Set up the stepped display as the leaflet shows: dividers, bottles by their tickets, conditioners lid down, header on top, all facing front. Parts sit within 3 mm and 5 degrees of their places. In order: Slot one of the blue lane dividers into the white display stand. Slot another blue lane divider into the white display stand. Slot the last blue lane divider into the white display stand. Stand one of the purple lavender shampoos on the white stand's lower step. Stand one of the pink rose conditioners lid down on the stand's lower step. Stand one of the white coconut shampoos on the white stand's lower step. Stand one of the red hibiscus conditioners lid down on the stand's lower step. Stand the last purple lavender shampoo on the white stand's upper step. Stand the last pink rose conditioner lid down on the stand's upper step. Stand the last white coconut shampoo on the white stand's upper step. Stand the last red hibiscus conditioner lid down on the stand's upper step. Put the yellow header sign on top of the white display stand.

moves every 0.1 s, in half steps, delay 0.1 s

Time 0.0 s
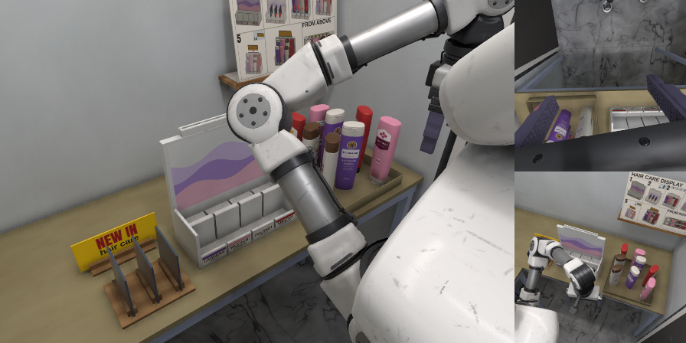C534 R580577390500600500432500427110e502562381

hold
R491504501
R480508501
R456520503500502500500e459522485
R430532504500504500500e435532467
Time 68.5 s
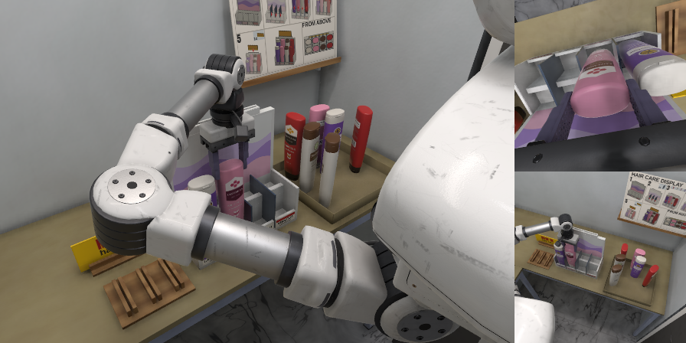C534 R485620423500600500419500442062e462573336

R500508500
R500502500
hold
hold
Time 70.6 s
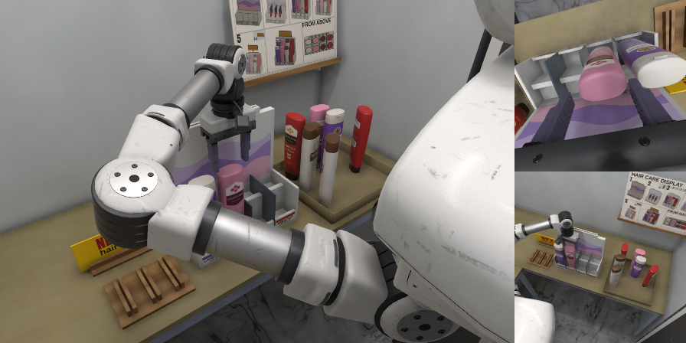C534 R487611424500600501419501442068e464568339

R555476559500490500500
R569488573500488500500
R577496580500488500500
R578500582502488501500
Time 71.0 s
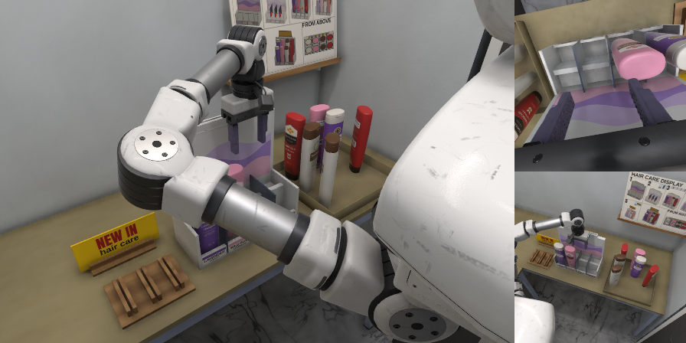C534 R498608436500600500423500436068e467565350

R578504582502488501500
R576504582502488501512
R576504582500488500500
R576504582503488499500
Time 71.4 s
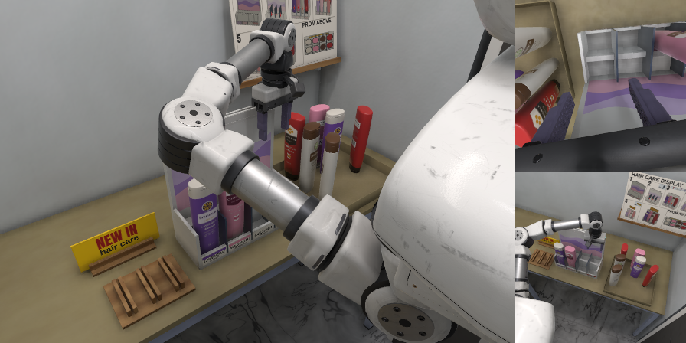C534 R515608454500600500429500429068e479564373

R579502580503488499500
R575504579502488501500
R572506576500488500500
R566510569502488501500
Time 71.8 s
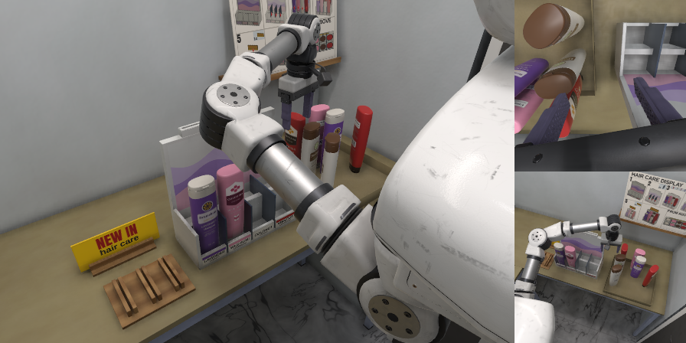C534 R530609470500600500436500424080e493565389

R554514556502490501500
R540516542
R521516525
R510514512503498499500
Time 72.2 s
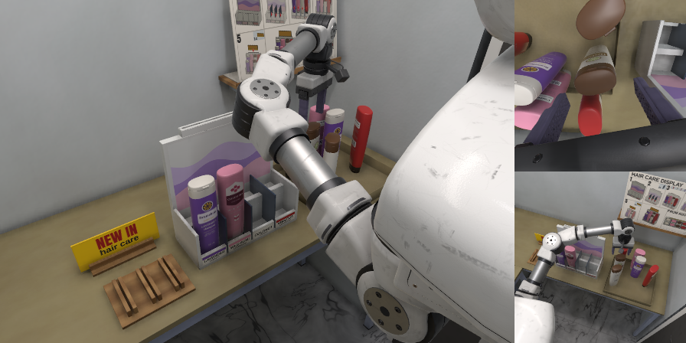C534 R539612479500600501439500421080e503567398

hold
hold
hold
R501512498498498499500
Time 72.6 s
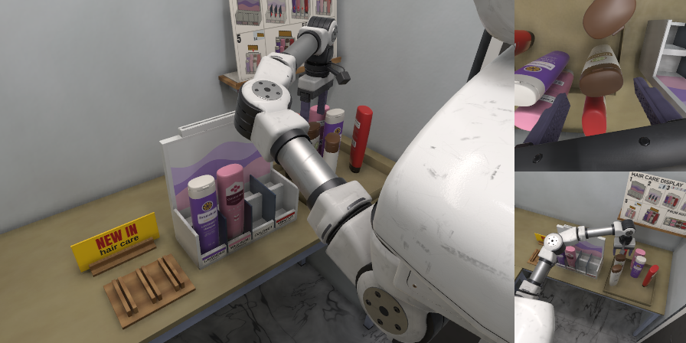C534 R539613480500600502440501420080e503567398

R501524496
R501538496
R499542497
R498540499
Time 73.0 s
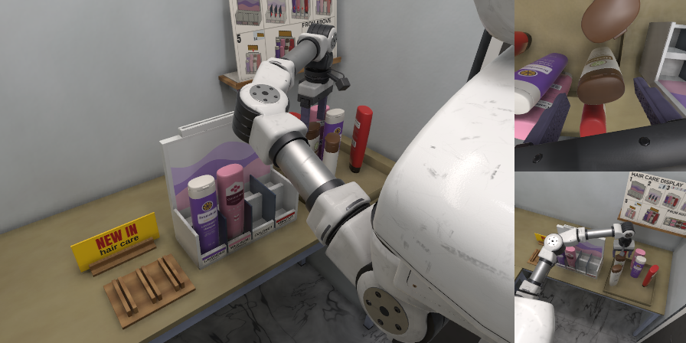C534 R539618479501600501440501420080e502569398

R500530500
hold
R500504500
hold
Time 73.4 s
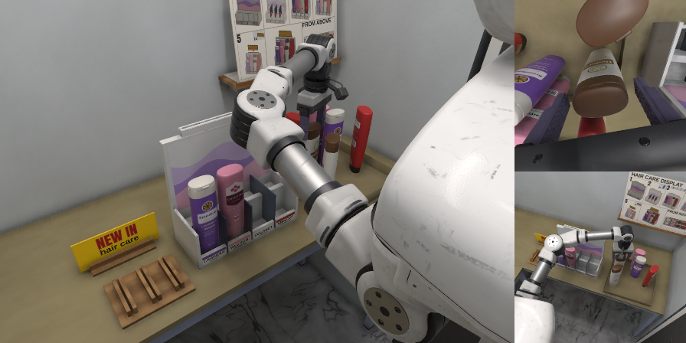C534 R539623479501600501440501420080e501572398

R500500500499500502493
hold
hold
hold
R500500500501500498493
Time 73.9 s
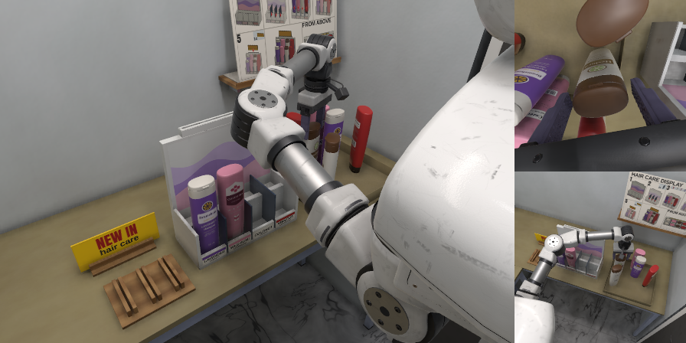C534 R539623479500600500441500420073e501572398

hold
R500500500500500500493
hold
R500500500500500500493
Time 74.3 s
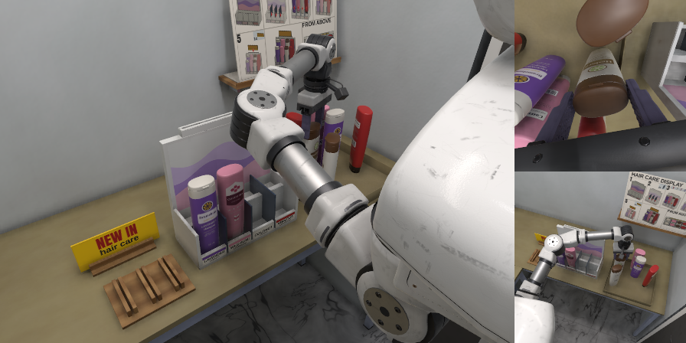C534 R539623479500600501441501420062e501572398

hold
R500494500
R500480500500500500504
R500454500
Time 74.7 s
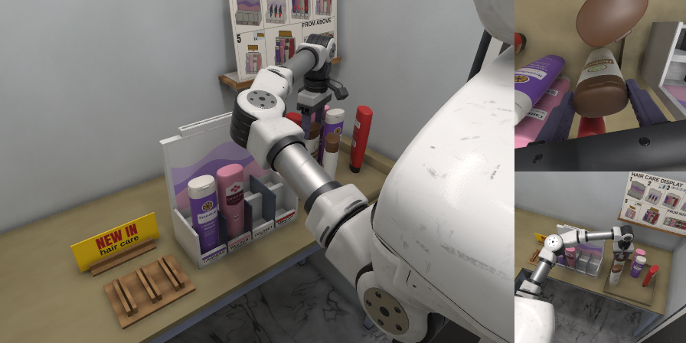C534 R539623479500600501441501420062e501572398

R501424498500502500500
R500400496502508501500
R498386493502516501500
R491386484502522501500
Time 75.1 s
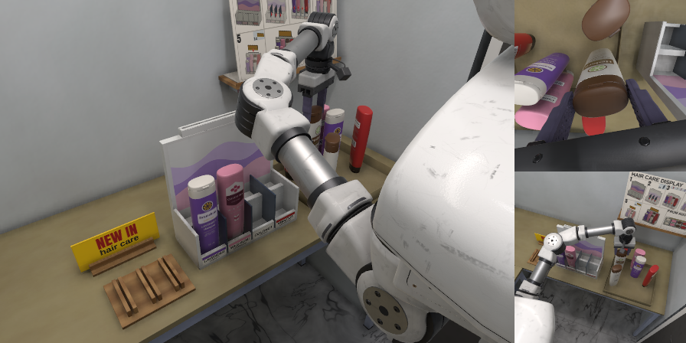C534 R539607479500600501438501422062e503566398

R484398468500524500500
R472422449500524500500
R460448430500524500500
R448472417500520500500
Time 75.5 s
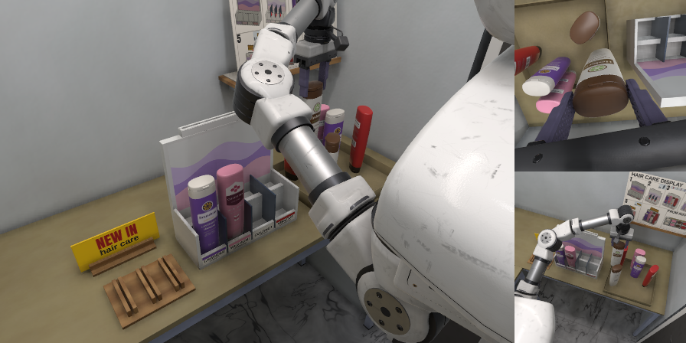C534 R534588469500600501424501435062e499556390

R438488409500516500500e418486416
R428498407500512500500e418492410
R421502409e425500410
R419502414498502499500e433506411
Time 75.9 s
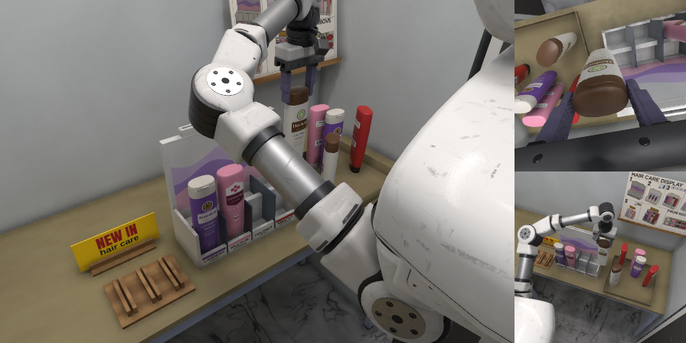C534 R520587451500600502419501442062e483554373

R419502419e443508413
R426502428e453508421
R438502438e463510433
R455500455e476506450
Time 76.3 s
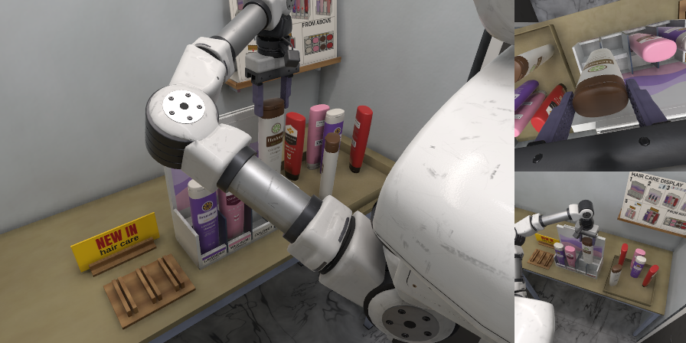C534 R506588437500600501419501442062e473556357

R470500472
R484498486
hold
hold
